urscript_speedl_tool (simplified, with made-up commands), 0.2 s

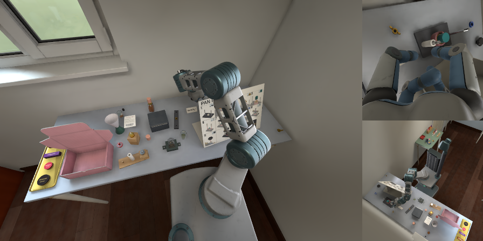R 140 636 637, 44 85 31, 64 -5 -76, 34, tips 0 -27 157, 39 0 158, 0 26 158, 24 0 98. Base. Head -6 54. Camera 1556, 0 81 58, 100 0 0

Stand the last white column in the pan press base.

speedl(in_tool([-0.131, 0.004, -0.085, 0.13, -0.28, -0.64]), a=5)
rq_move(201)
set_thumb([0.000, 0.000, 0.000])
set_index([0.000, 0.000, 0.000])
set_middle([0.000, 0.000, 0.000])
set_ring([0.000, 0.000, 0.000])
set_base([0.000, 0.000, 0.00])
set_head([0.00, 0.00])
